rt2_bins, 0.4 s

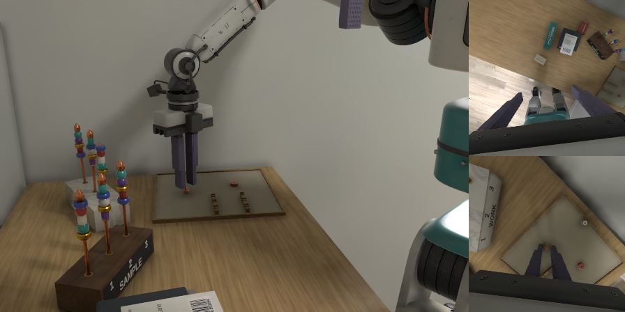R 224 -624 38, 0 0 -100, -100 -7 0, 21. L 369 -51 403, 0 0 -100, 0 -100 0, 128. Base. Camera 770 158 416, -63 -71 -32, -75 66 0

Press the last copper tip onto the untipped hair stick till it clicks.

0 128 128 116 128 128 128 213 128 128 128 128 128 128 0 128 128 128
